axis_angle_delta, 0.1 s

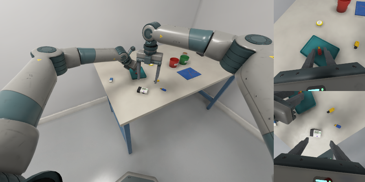R 649 35 923, -5 1 -100, -17 -99 0, 96. L 861 137 834, 55 -28 -78, -45 -89 0, 38. Camera 138 15 1324, 70 12 -70, 16 -99 0

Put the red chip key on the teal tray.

right position: 0.0 0.0 0.0
left position: -1.4 0.7 4.9; rotation: 0.68 0.30 -0.67 0.2
